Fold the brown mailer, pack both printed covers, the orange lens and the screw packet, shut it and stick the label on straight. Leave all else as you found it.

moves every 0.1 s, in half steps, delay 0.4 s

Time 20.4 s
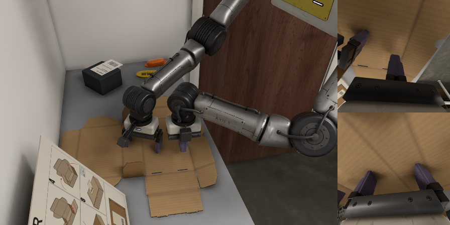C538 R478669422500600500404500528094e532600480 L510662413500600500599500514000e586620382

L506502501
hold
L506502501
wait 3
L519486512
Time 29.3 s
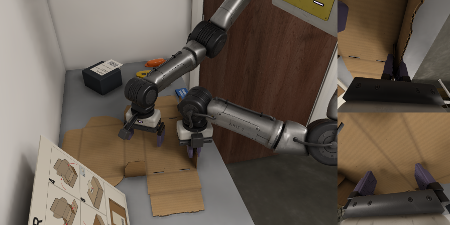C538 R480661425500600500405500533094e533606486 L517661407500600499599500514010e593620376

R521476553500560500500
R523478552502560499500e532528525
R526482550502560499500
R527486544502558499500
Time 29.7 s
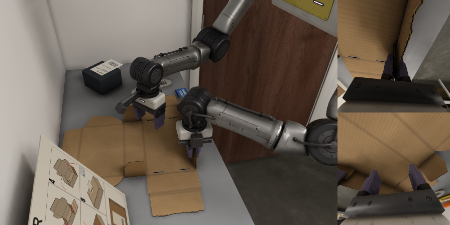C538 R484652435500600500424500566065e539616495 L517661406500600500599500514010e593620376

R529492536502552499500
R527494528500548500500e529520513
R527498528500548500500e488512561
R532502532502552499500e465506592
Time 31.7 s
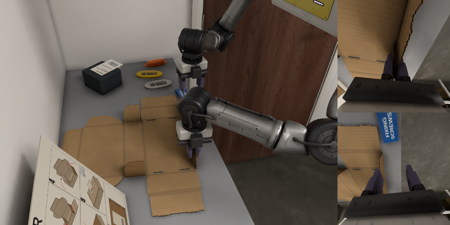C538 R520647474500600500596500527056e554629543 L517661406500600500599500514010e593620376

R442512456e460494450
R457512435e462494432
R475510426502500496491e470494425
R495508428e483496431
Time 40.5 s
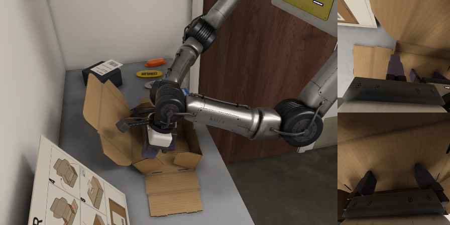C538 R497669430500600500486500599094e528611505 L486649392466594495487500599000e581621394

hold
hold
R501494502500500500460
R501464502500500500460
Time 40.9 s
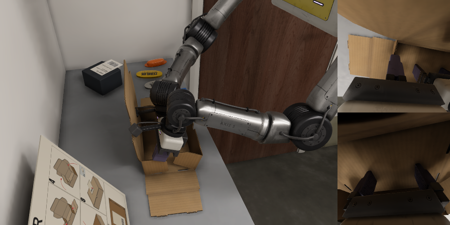C538 R497669430500600500486500599094e528611505 L492654394466594495486500599000e588625395

R497424499500502500460e477480512
R493406504e470474516
R493418530500500507500
R495440564498500513460
R496466589499500517500 L502512503
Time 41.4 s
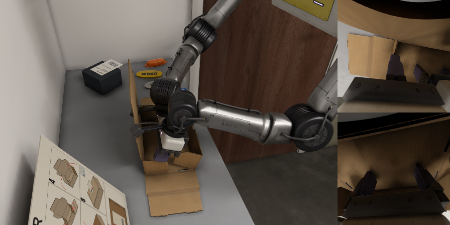C538 R498666430500600500486500599094e528611506 L493654394466594495486500599000e589626395

R493486599498500520500
R493506591497502518500
R495522576498502515500
R499544543501500509500
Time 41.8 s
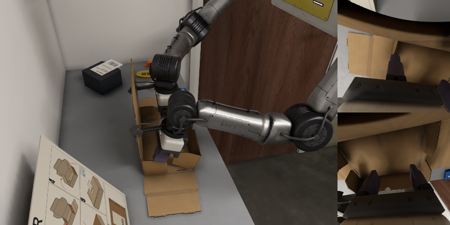C538 R496648437495600499487500599068e522608515 L492654394466594495486500599000e588626395

R501560516502500503488
R501558502e512510500
R502548499e508506497
R497540499
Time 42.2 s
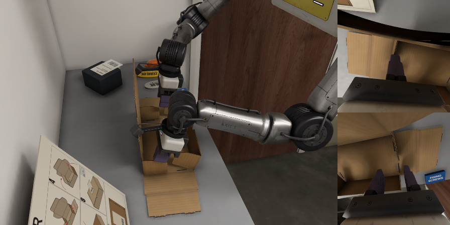C538 R495648456481598497487500599046e524610536 L492654394466594495486500599000e589626395

R498536497
R493528497
R487520498
R484518501
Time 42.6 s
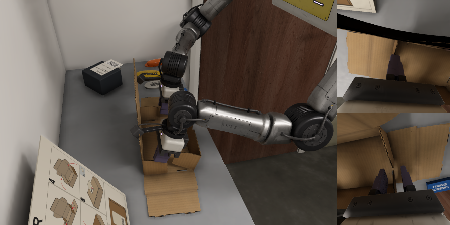C538 R495660458479598498488499599034e527612537 L492654394466594495486500599000e589625395

R487520501
R496516500
R503510501500500500466
R506508501
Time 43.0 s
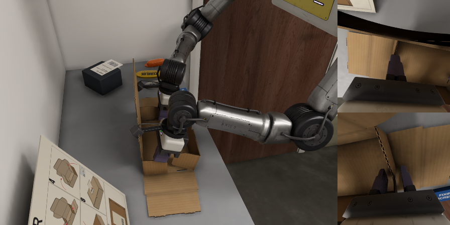C538 R493666457480598498488499599034e528614535 L492654394466594495486500599000e589625395

hold
hold
hold
hold
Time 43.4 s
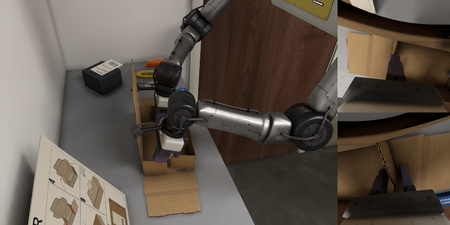C538 R490668456480598498488500599034e527613534 L492654394466594495487500599000e589625395

hold
hold
hold
R505514504
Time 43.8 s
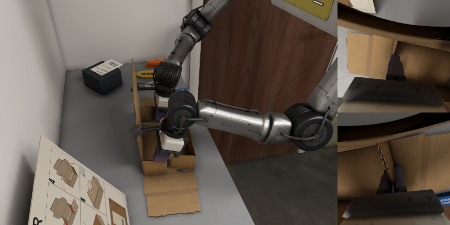C538 R490668456480598498488500599007e527613534 L492654394466594495486500599000e589625395

R507520503
R507522503
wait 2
R505522504501498502508 L496484498501500497500
L496460486501500494500
L509464450502502485500
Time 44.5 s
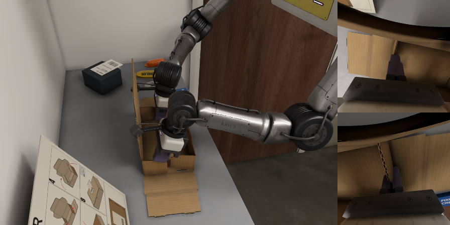C538 R490668456480598498488500599003e528613533 L492654394466594495486500599000e589625395

L535490415504502469500
L546504399506502464500
L546510399504502465500
L540528405502502473500
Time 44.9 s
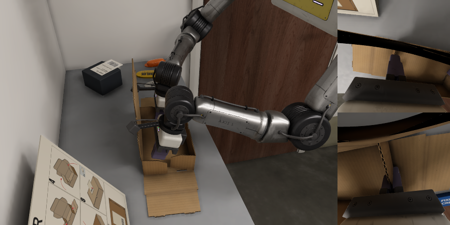C538 R490668456480598498488500599003e527614533 L492649391469595496487500599000e586624394

L531546413502500480500
L519554432501500490500
L510548451
L507530477
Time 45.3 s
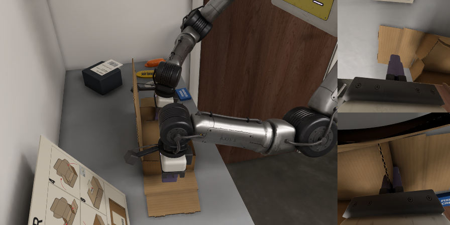C538 R490668456481598498488500599003e527614533 L500650370494600499489500599000e584618383

L505510492500500500500
hold
hold
hold
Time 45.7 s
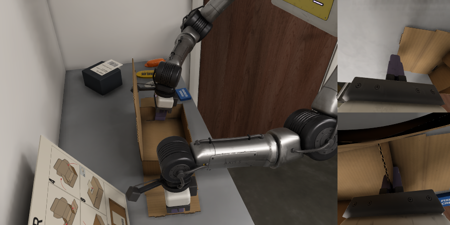C538 R490668456481598498488500599003e527613533 L503661356500600500489500599000e583615376

hold
hold
L504502502
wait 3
L500482519
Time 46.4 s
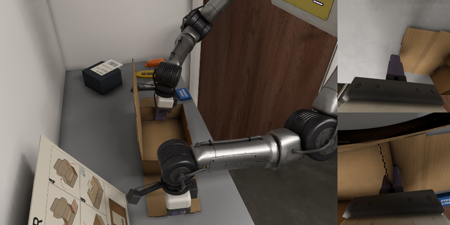C538 R490668456481598498488500599003e527613533 L503661356500600500489500599000e583615376

L497462542
L496448561
L494444574500500500500
L492456585499500506500
L490474593499500510500
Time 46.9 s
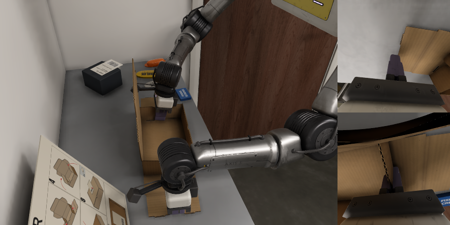C538 R490668456481598498488500599003e527613533 L503660358500600500489500599000e583615377

L491490600498500513500
L489500601498500515500
L491510595498500515500
L492518582500500514500
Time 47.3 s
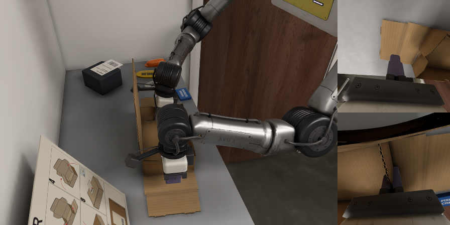C538 R490668456481598498488500599003e527613533 L501648374498600499489500599000e583617382

L499536552
L506552522
L508548497
L508534486
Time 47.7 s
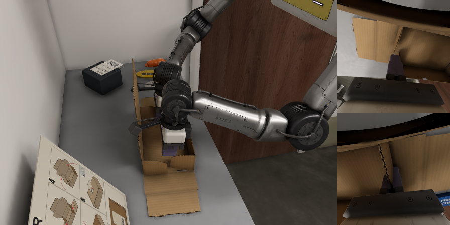C538 R490668456481598498488500599003e527613533 L499647395487599498488501599000e584623393

L506516472
L507502470
L505474481
L503454493
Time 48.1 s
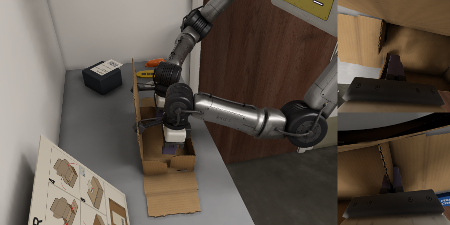C538 R490668456481598498488500599003e527613533 L499656402483599498488500599000e587625398

L505452474501500497500
L509462445501500490500
L510480421500500486500
L511500411502500485500
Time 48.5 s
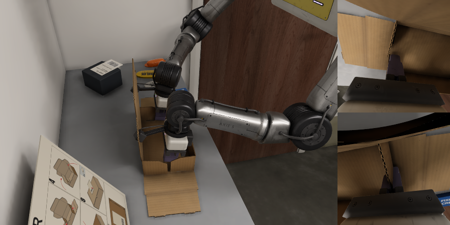C538 R490668456481598498488500599003e527613533 L500656397483599498488500599000e588625395

L514512404502500485500
L514518404500500486500
L512532413501500490500
L511548423501500494500
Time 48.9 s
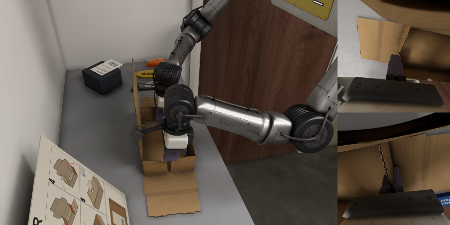C538 R490668456481598498488500599003e527613533 L500648386489599498489500599000e585621389

L511550442
L510544459499500498500
L506526480
L503508493
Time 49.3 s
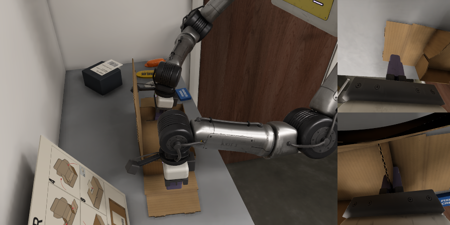C538 R490668456481598498488500599003e527613533 L502652366499600500489500599000e583616379

hold
hold
L503522501
L502542499
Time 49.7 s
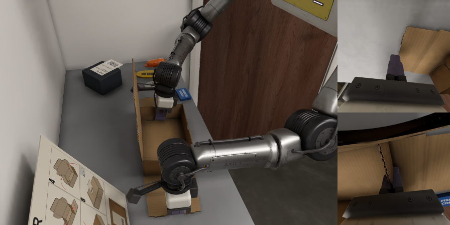C538 R490668456481598498488500599003e527613533 L504661356501600500489500599000e583614376

L503542501
L503530501
L503518505
L501508509
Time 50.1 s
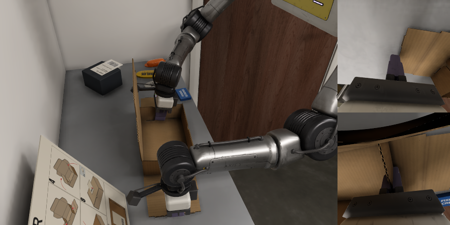C538 R490668456481598498487500599003e527613533 L504664356501600500489500599000e583614376

L501502513
L501500516
L502486511
L500472512
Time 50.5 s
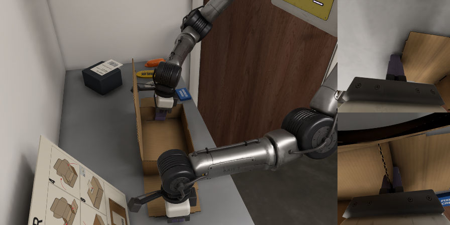C538 R490668456481598498487500599003e527613533 L503669357500600500489500599000e582615378

L501466516
L500466519
L499468524
L499472529
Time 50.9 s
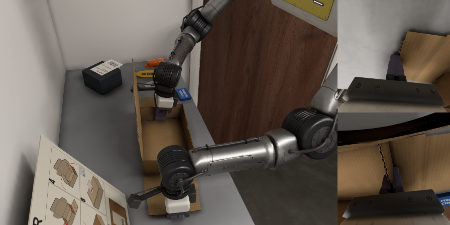C538 R490668456481598498487500599003e527613533 L503667358500600499488501599000e582615378

L497478537
L497484544
L496490550
L497502556
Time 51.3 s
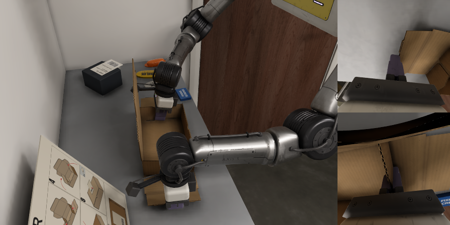C538 R490668456481598498487500599003e527613533 L503659361501600499489501599000e583615378

L499512555
L498514546
L500518526
L503524508
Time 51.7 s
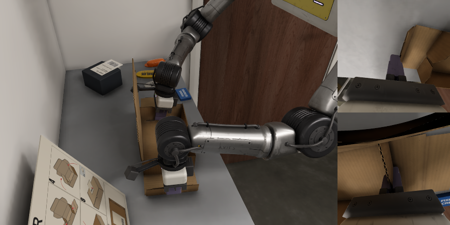C538 R490668456481598498487500599003e527613533 L502655369500600499489501599000e582616380

L505528492
L505532490
L505532490
L505528492
